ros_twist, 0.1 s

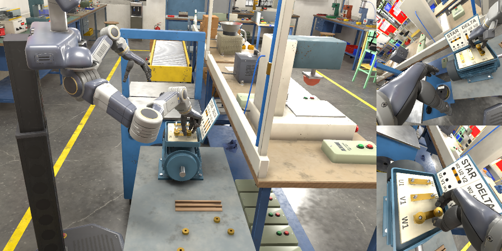R 529 -146 993, -2 0 -100, 87 49 -2, 29, tips 15 25 124, 24 69 125, 5 69 126, -10 41 59, -22 40 54. L 351 88 1182, 0 0 -100, -100 0 0, 96, tips 15 12 123, 21 -106 124, 4 -106 125, -13 -107 122, -28 -104 102. Base. Camera 10 -1350 1631, 36 83 -42, 93 -37 5

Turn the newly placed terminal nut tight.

right_twist: {linear: {x: 0.000, y: 0.000, z: 0.000}, angular: {x: -0.02, y: 0.01, z: 1.48}}
right_gripper: {position: 0.029}
right_thumb: {thumb_x: 0.000, thumb_y: 0.000, thumb_z: 0.000}
right_index: {index_x: 0.000, index_y: 0.000, index_z: 0.000}
right_middle: {middle_x: 0.000, middle_y: 0.000, middle_z: 0.000}
right_ring: {ring_x: 0.000, ring_y: 0.000, ring_z: 0.000}
right_little: {little_x: -0.010, little_y: 0.011, little_z: -0.003}
left_twist: {linear: {x: 0.000, y: 0.000, z: 0.000}, angular: {x: 0.00, y: 0.00, z: 0.00}}
left_gripper: {position: 0.096}
left_thumb: {thumb_x: 0.000, thumb_y: 0.000, thumb_z: 0.000}
left_index: {index_x: 0.000, index_y: 0.000, index_z: 0.000}
left_middle: {middle_x: 0.000, middle_y: 0.000, middle_z: 0.000}
left_ring: {ring_x: 0.000, ring_y: 0.000, ring_z: 0.000}
left_little: {little_x: 0.000, little_y: 0.000, little_z: 0.000}
cmd_vel: {linear: {x: 0.000, y: 0.000}, angular: {z: 0.00}}
